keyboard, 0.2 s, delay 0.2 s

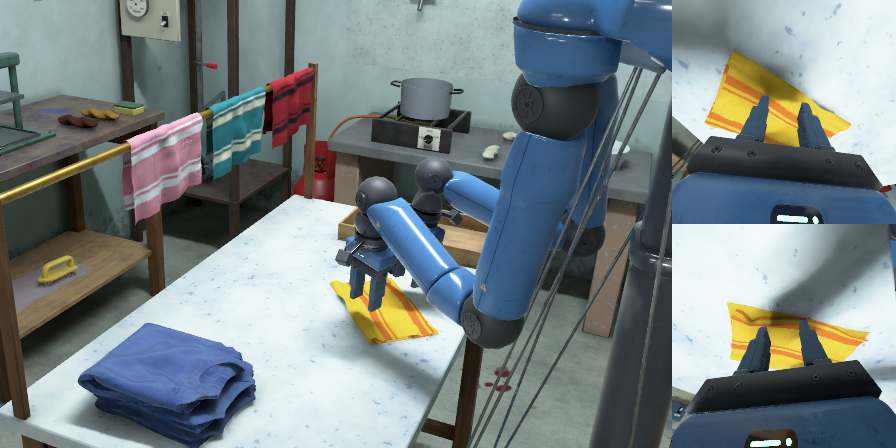R 185 706 1395, -15 99 -4, 66 7 -75, 41. L 92 706 1294, -2 99 11, -67 -9 74, 42. Base. Camera 759, 2 39 92, 100 -5 0

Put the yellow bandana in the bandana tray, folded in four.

R> f3 s10 e6 l2 x3 L> a5 f4 w8 k1 e6 x3
